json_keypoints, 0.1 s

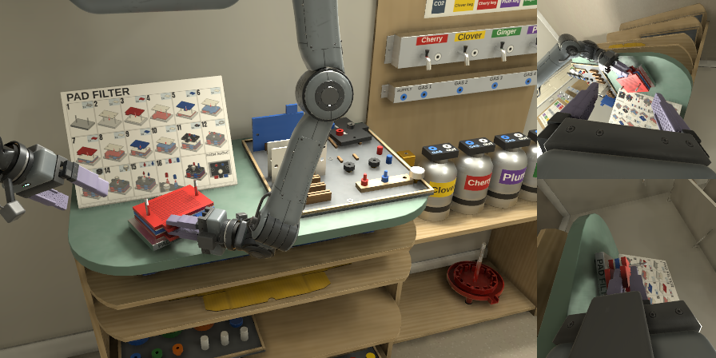R 5 33 59, 41 91 -2, 1 2 100, 16. L -139 175 244, 41 -54 -73, 35 84 -43, 94. Base. Camera -954 -77 735, 85 -9 -51, -12 -99 -1
{"right": {"points": [-44.0, -76.4, 61.2, 4.6, 32.9, 41.1, 5.1, 33.5, 76.6]}, "left": {"points": [-187.8, 240.7, 331.4, -118.8, 223.0, 219.3, -158.3, 127.8, 267.9]}, "base": [0.0, 0.0, 0.000]}

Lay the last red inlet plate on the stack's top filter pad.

{"right": {"points": [-49.9, -89.7, 62.2, -1.3, 19.5, 38.1, -0.8, 20.2, 81.6]}, "left": {"points": [-187.8, 240.5, 331.4, -118.7, 222.8, 219.3, -158.3, 127.6, 267.9]}, "base": [-0.1, 0.1, 0.000]}
